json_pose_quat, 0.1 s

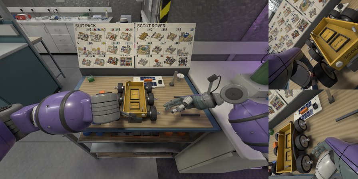R 420 -164 946, -30 90 -32, 71 -2 -70, 76, tips 15 1 124, 24 92 125, 6 92 126, -10 41 66. L 424 111 924, 4 26 -96, -100 0 -4, 0, tips 15 -37 124, 16 -58 125, 7 -45 63, -10 -43 57. Base. Head 0 45. Camera 165 0 1322, 71 0 -70, 0 -100 0
{"right": {"position": [0.420, -0.164, 0.946], "rotation": [0.570, -0.702, -0.410, -0.121], "gripper": 0.076, "thumb": [0.015, 0.001, 0.124], "index": [0.024, 0.092, 0.125], "middle": [0.006, 0.092, 0.126], "ring": [-0.010, 0.041, 0.066]}, "left": {"position": [0.424, 0.111, 0.924], "rotation": [0.107, -0.704, 0.697, 0.080], "gripper": 0.000, "thumb": [0.015, -0.037, 0.124], "index": [0.016, -0.058, 0.125], "middle": [0.007, -0.045, 0.063], "ring": [-0.010, -0.043, 0.057]}, "base": [0.000, 0.000, 0.000], "head": [0.001, 0.781]}

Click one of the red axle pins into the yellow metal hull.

{"right": {"position": [0.421, -0.164, 0.946], "ring": [-0.010, 0.040, 0.065]}, "left": {"position": [0.423, 0.112, 0.916], "rotation": [0.111, -0.701, 0.700, 0.077], "thumb": [0.020, -0.063, 0.112], "index": [0.021, -0.032, 0.112], "middle": [0.007, -0.045, 0.062], "ring": [-0.010, -0.043, 0.056]}}
